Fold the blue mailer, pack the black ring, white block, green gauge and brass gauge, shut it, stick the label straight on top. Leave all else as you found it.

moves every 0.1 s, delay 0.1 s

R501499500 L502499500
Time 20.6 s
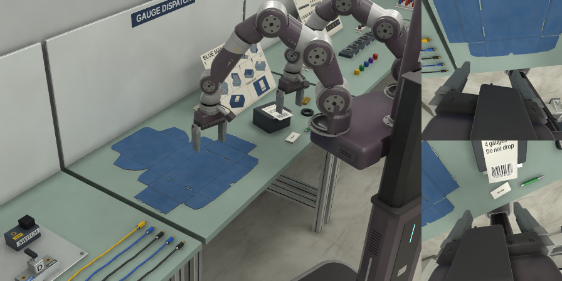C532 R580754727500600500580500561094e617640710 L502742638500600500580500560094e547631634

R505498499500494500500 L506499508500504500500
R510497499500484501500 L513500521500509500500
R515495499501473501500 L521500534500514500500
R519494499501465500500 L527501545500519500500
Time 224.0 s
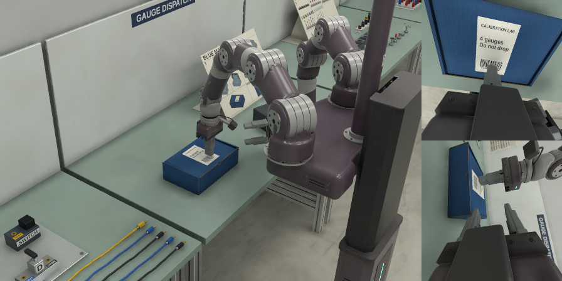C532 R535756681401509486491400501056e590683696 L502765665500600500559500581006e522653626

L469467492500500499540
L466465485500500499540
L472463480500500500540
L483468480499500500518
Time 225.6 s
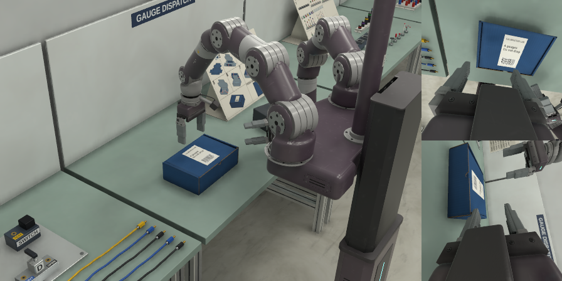C532 R535756681401509486491400501056e590683696 L486743654500600500559500581094e516637615

hold
hold
hold
hold
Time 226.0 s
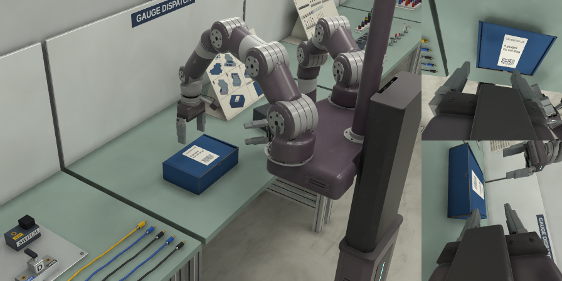C532 R535756681401509486491400501056e590683696 L486743654500600500559500581094e516637615

hold
hold
hold
hold
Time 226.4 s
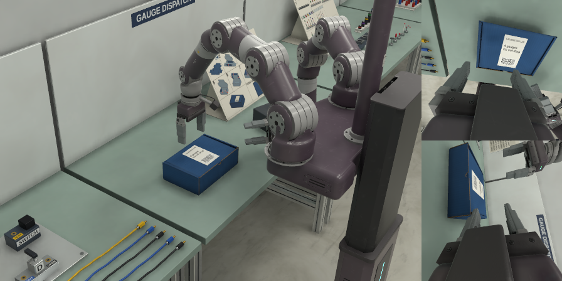C532 R535756681401509486491400501056e590683696 L486743654500600500559500581094e516637615

done
